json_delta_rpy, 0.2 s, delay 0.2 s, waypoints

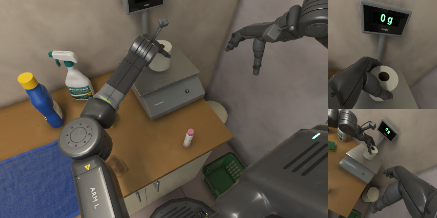R 382 -296 336, 0 0 -100, 100 0 0, 96, tips 15 -12 123, 21 106 124, 4 106 125, -13 107 122, -28 104 102. L 666 -178 209, 9 -70 -71, -99 -15 2, 81, tips 14 3 125, 22 -94 126, 4 -93 126, -13 -92 122, -27 -92 108. Camera 112 154 738, 46 -31 -83, -50 -86 5

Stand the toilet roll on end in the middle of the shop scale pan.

{"right": {"position": {"x": -0.9, "y": 1.3, "z": 0.7}, "rotation": {"roll": -0.1, "pitch": -0.1, "yaw": 0.0}}, "left": {"position": {"x": 10.1, "y": -7.2, "z": -5.9}, "rotation": {"roll": 0.1, "pitch": -0.3, "yaw": 1.4}, "grip": 0.68, "thumb": {"thumb_x": 1.0, "thumb_y": -11.1, "thumb_z": 1.0}, "index": {"index_x": -0.4, "index_y": 5.5, "index_z": 0.4}, "middle": {"middle_x": 0.3, "middle_y": 5.8, "middle_z": -0.1}, "ring": {"ring_x": 0.4, "ring_y": 3.7, "ring_z": 0.2}, "little": {"little_x": 0.0, "little_y": -0.1, "little_z": 0.3}}}
